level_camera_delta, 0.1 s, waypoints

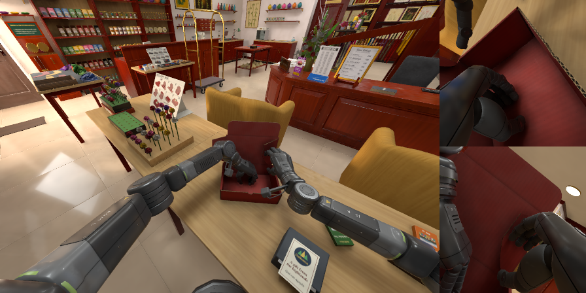R 210 462 447, -7 70 71, -7 -71 70, 49, tips 15 16 124, 21 81 125, 4 79 126, -13 78 121, -28 80 109. L 121 582 429, 0 100 0, -100 0 4, 26, tips 16 -28 124, 21 -68 125, 4 -70 125, -13 -70 122, -28 -72 109. Base. Head 2 38. Camera 1399, 0 64 77, 100 0 0

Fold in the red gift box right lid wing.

R509481433480485496498t500500501i500497500m500499500r500500500l500500500 L498506499500499500503t499503501i500500500m500500500r500501500l500500500 B500500500 E502500
